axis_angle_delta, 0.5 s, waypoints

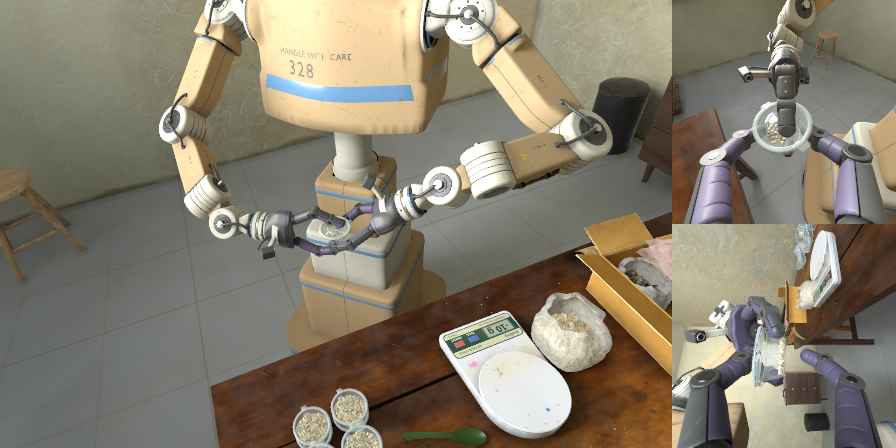R 347 112 889, -21 98 -7, 1 -7 -100, 46, tips 0 -36 146, 0 27 147. L 350 115 900, 19 -84 -51, -97 -22 0, 40, tips 0 27 146, 0 -29 146. Camera 897 425 1458, -66 -38 -65, -42 90 -10

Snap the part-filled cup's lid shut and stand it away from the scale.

right position: 0.0 0.0 0.0; gripper: 3.6; thumb: 0.0 0.1 0.0; index: 0.0 -0.9 0.0
left position: 0.0 0.0 0.0; gripper: 2.5; thumb: 0.0 -1.0 -0.3; index: 0.0 1.3 -0.3
